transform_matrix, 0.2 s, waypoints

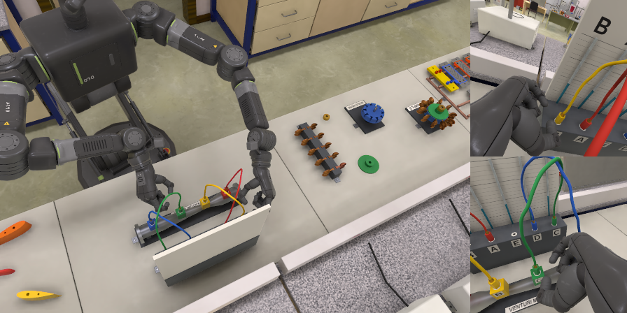R 589 -43 126, 46 42 -78, 68 -73 0, 13, tips 17 27 106, 17 67 107, 6 44 74, -10 40 66, -21 39 59. L 759 126 137, 14 -82 -55, -99 -15 -2, 13, tips 17 -27 106, 18 -67 108, 7 -43 74, -10 -40 66, -22 -39 59. Base. Camera 1006 -205 1120, -36 36 -86, 62 78 7
right matrix: 0.574 0.679 0.458 0.589 0.532 -0.734 0.422 -0.043 0.623 0.002 -0.782 0.126; gripper: 0.013; thumb: 0.017 0.027 0.106; index: 0.017 0.067 0.107; middle: 0.006 0.044 0.074; ring: -0.010 0.040 0.066; little: -0.021 0.039 0.059
left matrix: 0.065 -0.988 0.142 0.759 -0.548 -0.154 -0.822 0.126 0.834 -0.024 -0.552 0.137; gripper: 0.013; thumb: 0.017 -0.027 0.106; index: 0.018 -0.067 0.108; middle: 0.007 -0.043 0.074; ring: -0.010 -0.040 0.066; little: -0.022 -0.039 0.059
base: 0.000 0.000 0.000

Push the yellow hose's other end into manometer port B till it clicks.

right matrix: 0.573 0.660 0.486 0.576 0.504 -0.752 0.426 -0.044 0.646 0.001 -0.763 0.131; gripper: 0.014; index: 0.018 0.068 0.107; middle: 0.006 0.044 0.073; little: -0.021 0.039 0.060
left matrix: 0.108 -0.975 0.195 0.736 -0.557 -0.222 -0.800 0.154 0.823 -0.022 -0.567 0.136; index: 0.017 -0.068 0.108; little: -0.021 -0.039 0.059
